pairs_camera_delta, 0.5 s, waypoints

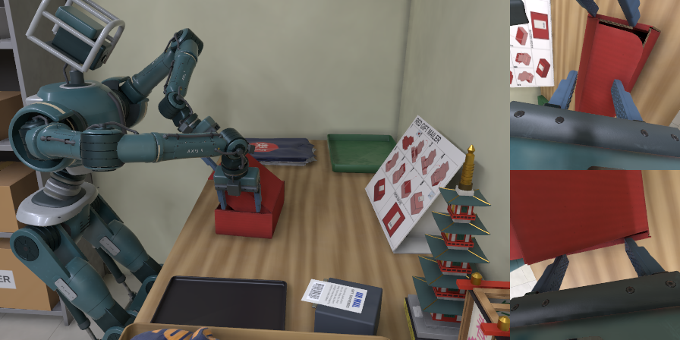R -38 95 1236, 8 76 64, 98 6 -19, 85. L -92 -27 1304, 67 73 13, -72 59 37, 52. Base. Camera 617, -1 -94 -35

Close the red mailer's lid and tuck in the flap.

R: position x=-1 y=+17 z=+6 rotation rx=+0.0 ry=+0.1 rz=+0.0 | L: position x=+10 y=+26 z=+7 rotation rx=-0.6 ry=+2.0 rz=-4.5 grip=+1 | base forward=+0 left=+0 turn_left=+0.0
